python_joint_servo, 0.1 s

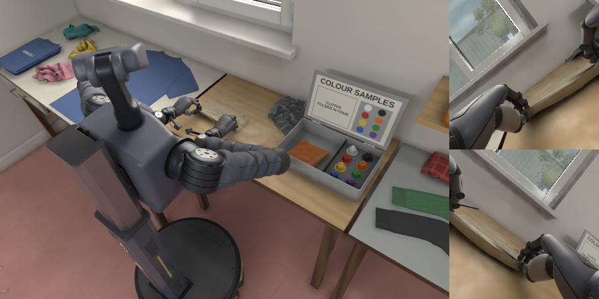R joints 56 16 -102 113 -23 -98 99, 488 26 28, 62 3 -78, 78 1 62, 0, tips 16 45 122, 23 58 125, 6 57 125, -10 43 56, -22 42 51. L joints 60 67 -109 127 -38 -62 114, 491 231 26, 62 -8 -78, -78 7 -63, 0, tips 17 -44 122, 23 -58 125, 6 -56 124, -10 -43 56, -22 -42 51. Torso joints 602. Base. Camera -259 -649 1006, 47 47 -75, 61 -79 -11
right.servo_j([0.971, 0.287, -1.781, 1.968, -0.408, -1.718, 1.720])
right.gripper.move(0.000)
right.move_thumb(0.016, 0.045, 0.122)
right.move_index(0.023, 0.058, 0.125)
right.move_middle(0.006, 0.057, 0.125)
right.move_ring(-0.010, 0.043, 0.056)
right.move_little(-0.022, 0.042, 0.051)
left.servo_j([1.050, 1.174, -1.894, 2.218, -0.668, -1.079, 1.992])
left.gripper.move(0.000)
left.move_thumb(0.017, -0.044, 0.122)
left.move_index(0.023, -0.058, 0.125)
left.move_middle(0.006, -0.056, 0.124)
left.move_ring(-0.010, -0.043, 0.056)
left.move_little(-0.022, -0.042, 0.051)
torso.move(0.602)
base.move(0.000, 0.000, 0.000)

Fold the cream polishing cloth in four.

right.servo_j([0.969, 0.284, -1.777, 1.997, -0.358, -1.741, 1.713])
right.move_thumb(0.017, 0.059, 0.116)
right.move_index(0.022, 0.049, 0.122)
right.move_middle(0.006, 0.049, 0.121)
right.move_ring(-0.011, 0.043, 0.056)
left.servo_j([1.065, 1.194, -1.903, 2.254, -0.593, -1.066, 1.945])
left.move_thumb(0.018, -0.058, 0.116)
left.move_index(0.022, -0.050, 0.122)
left.move_middle(0.006, -0.049, 0.121)
left.move_ring(-0.011, -0.043, 0.056)
left.move_little(-0.021, -0.041, 0.052)
base.move(0.000, 0.000, -0.001)
